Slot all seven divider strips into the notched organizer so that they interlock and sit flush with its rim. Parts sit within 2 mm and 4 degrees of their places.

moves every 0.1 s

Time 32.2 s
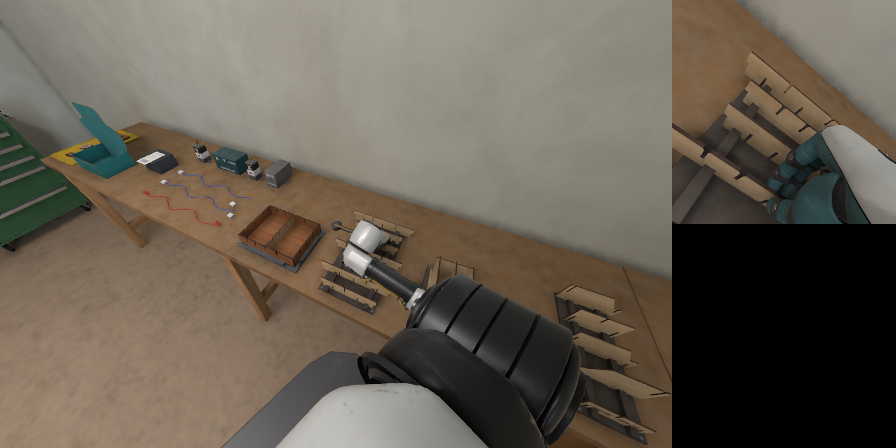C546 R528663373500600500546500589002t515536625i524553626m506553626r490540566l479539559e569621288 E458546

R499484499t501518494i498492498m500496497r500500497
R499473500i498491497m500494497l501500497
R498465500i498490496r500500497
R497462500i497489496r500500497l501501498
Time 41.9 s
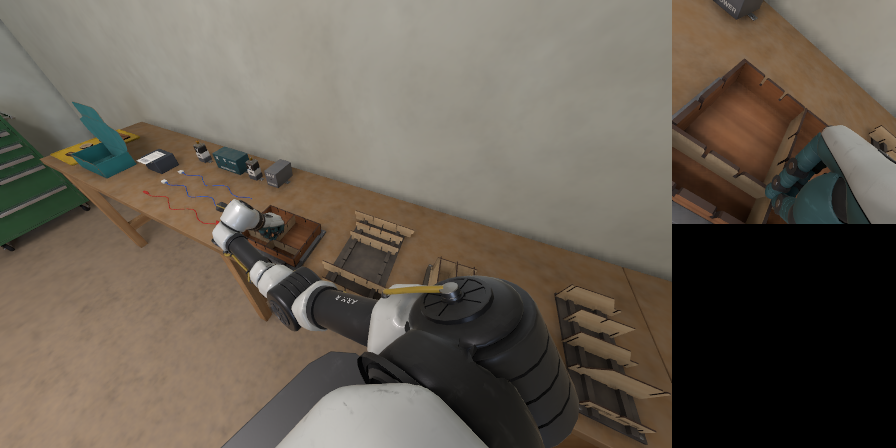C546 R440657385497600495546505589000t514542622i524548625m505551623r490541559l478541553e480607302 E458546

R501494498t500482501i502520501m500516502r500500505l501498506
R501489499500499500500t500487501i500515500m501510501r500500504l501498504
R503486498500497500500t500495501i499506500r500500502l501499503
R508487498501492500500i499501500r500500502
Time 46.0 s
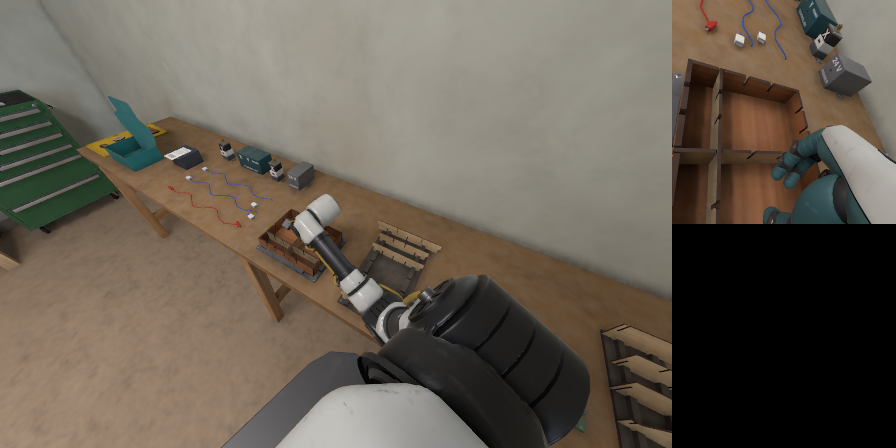C547 R479653381501600496459505591026t515527624i524567626m506567626r490540566l479539560e530628295 E458546

hold
hold
hold
hold
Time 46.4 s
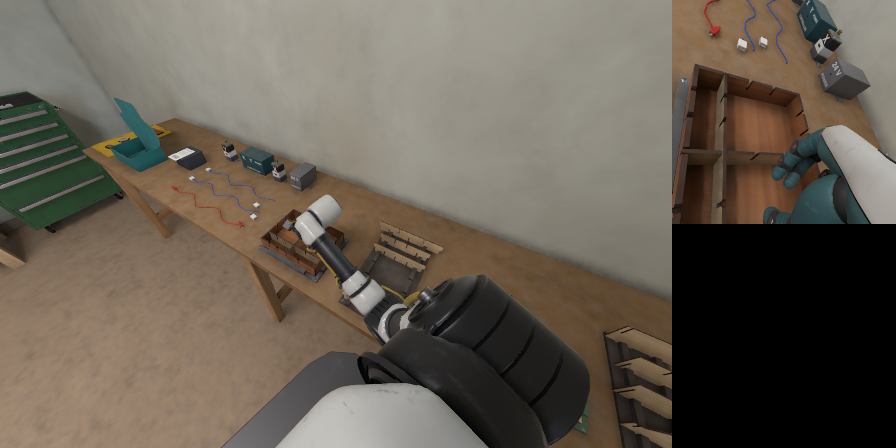C546 R478652382501600497459503591026t515527624i524567626m506567626r490540566l479539560e529629298 E458546

hold
hold
hold
hold
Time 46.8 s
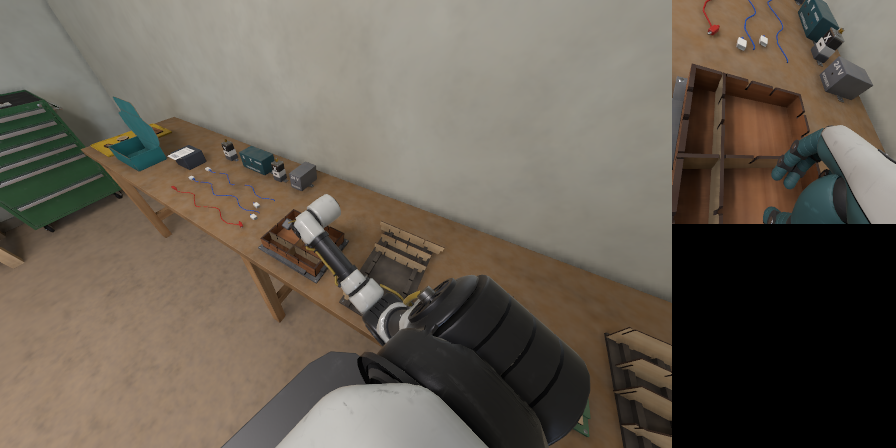C546 R478653381501600496459504591026t515527624i524567626m506567626r490540566l479539560e529628297 E458546

hold
hold
R500499499500498500500
R499499500500496500500
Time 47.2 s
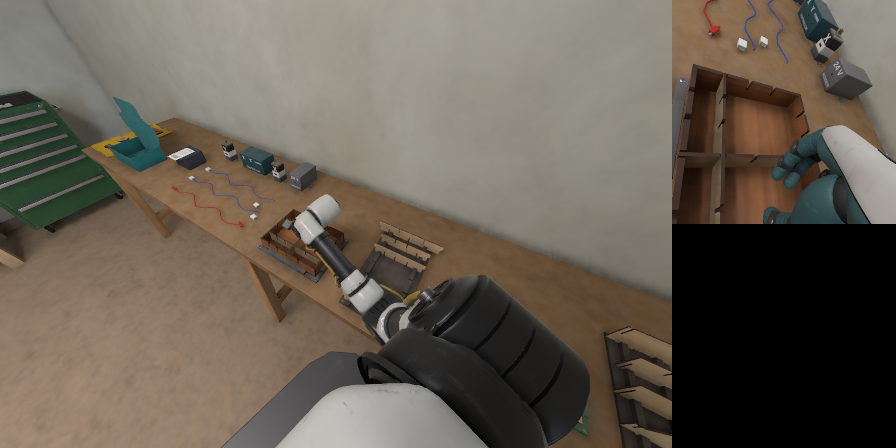C546 R478652382501600496459504591026t515527624i524567626m506567626r490540566l479539560e529628298 E458546

R499498499500490500500
R499498499501485500500
R500498499501481500500
R500498499500480500500
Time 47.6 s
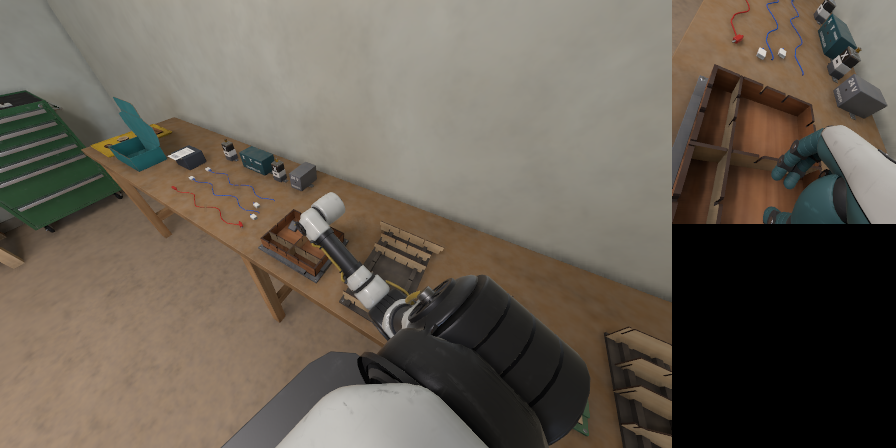C546 R478653382502600497443503582026t515527624i524567626m506567626r490540566l479539560e533627300 E458546

R500498498500480501500
R499498499500480501500
R500499499500480501500
R500498499500479500500
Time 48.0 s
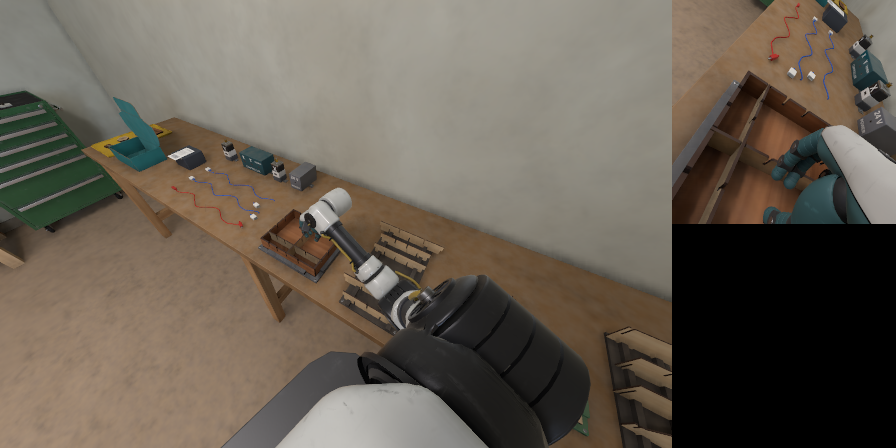C546 R478652381502600498424503565026t515527624i524567626m506567626r490540566l479539560e539624304 E458546

R500498499500479500500
R500498499501480501500
R504498499501480501500
R510499497500480501500
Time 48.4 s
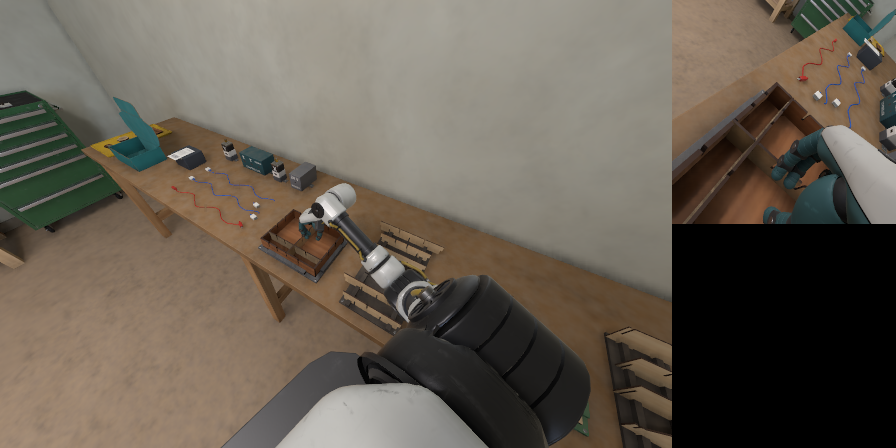C546 R479653381502600499408502538026t515527624i524567626m506567626r490540566l479539560e542621309 E458546

R522498497500480500500
R535498496500480500500
R547498495500480500500
R554498494500480501500
